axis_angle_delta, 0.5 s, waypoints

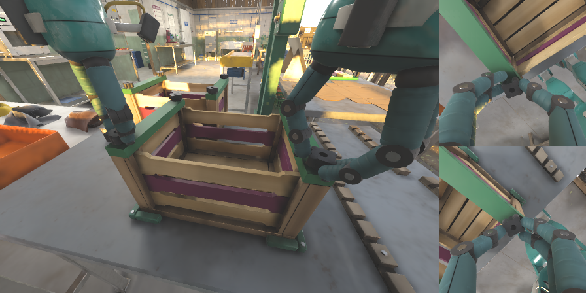R 338 -72 192, 0 1 -100, -73 -69 0, 20, tips 0 -19 145, 12 20 147, -12 17 146. L 352 186 191, 0 0 -100, -63 -78 0, 19, tips 0 18 145, 12 -17 146, -12 -21 146. Base. Head 10 36. Camera 194 15 297, 79 14 -59, 18 -98 0

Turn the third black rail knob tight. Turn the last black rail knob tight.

right position: 0.8 0.0 0.0; rotation: 0.00 0.01 -1.00 65.8; gripper: 1.8; thumb: 0.0 0.1 0.0; index: 0.0 -0.1 0.0; middle: 0.0 0.0 0.0
left position: -0.7 -0.1 0.0; rotation: 0.00 0.00 -1.00 66.0; gripper: 1.7; thumb: 0.0 -0.2 0.0; index: 0.0 0.0 0.0; middle: 0.0 0.2 -0.1
base: 0.0 0.0 0.0
